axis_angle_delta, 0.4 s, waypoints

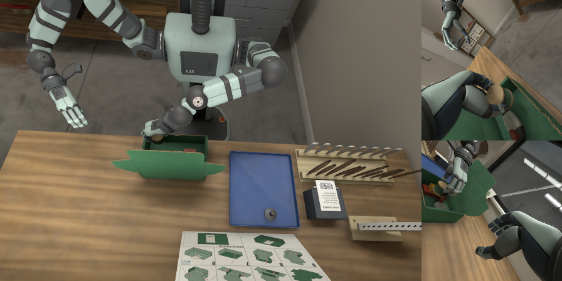R 408 -379 1031, 34 25 -91, 75 51 42, 46, tips 13 10 104, 17 69 105, 4 68 106, -10 69 102. L 421 -140 962, 0 0 -100, -2 100 0, 38, tips 13 -14 104, 18 -65 105, 3 -65 105, -11 -59 102. Base. Camera 759 14 1687, -41 6 -91, -3 100 7

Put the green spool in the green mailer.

right position: 0.0 0.0 0.0; gripper: 4.6; thumb: 0.0 0.0 0.0; index: 0.1 -0.1 0.1; middle: 0.0 0.0 0.0; ring: 0.0 0.0 0.0
left position: 0.0 -0.1 -4.9; rotation: 1.00 0.03 0.09 0.1; gripper: 2.4; thumb: 0.1 -1.9 -0.4; index: -0.1 1.3 -0.2; middle: 0.0 0.7 -0.2; ring: 0.0 0.0 0.0
base: 0.0 0.0 0.0
